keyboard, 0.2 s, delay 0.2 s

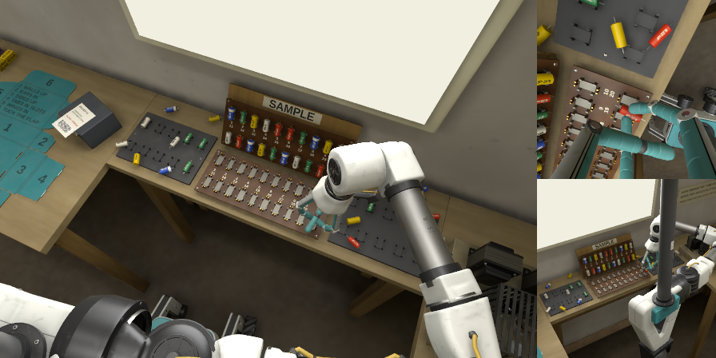R 97 817 325, -12 99 9, -56 1 -83, 36, tips 0 53 154, 10 5 199, -8 5 199. Base. Camera 873, -2 88 47, 100 2 0

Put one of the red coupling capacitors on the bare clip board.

> x15
